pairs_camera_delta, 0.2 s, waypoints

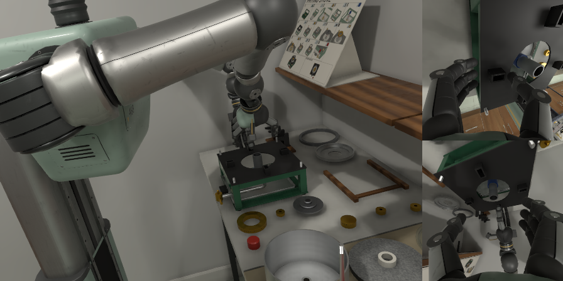R 137 -17 1053, 18 54 82, -98 12 14, 99, tips 0 -59 145, 23 58 147, 0 58 147, -23 58 147. L 142 15 1276, 21 98 2, 10 0 -100, 54, tips 0 36 145, 23 -35 147, 0 -35 147, -23 -35 147. Base. Camera 1448, -17 -91 -38

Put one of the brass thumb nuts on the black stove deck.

R: position x=+0 y=+0 z=+0 rotation rx=-0.1 ry=+0.0 rz=+0.0 grip=+1 thumb thumb_x=+0 thumb_y=+0 thumb_z=+0 index index_x=+0 index_y=+0 index_z=+0 middle middle_x=+0 middle_y=+0 middle_z=+0 ring ring_x=+0 ring_y=+0 ring_z=+0 | L: position x=+0 y=-1 z=+0 grip=-2 thumb thumb_x=+0 thumb_y=-1 thumb_z=+0 index index_x=+0 index_y=+1 index_z=+0 middle middle_x=+0 middle_y=+1 middle_z=+0 ring ring_x=+0 ring_y=+1 ring_z=+0 | base forward=+0 left=+0 turn_left=+0.0
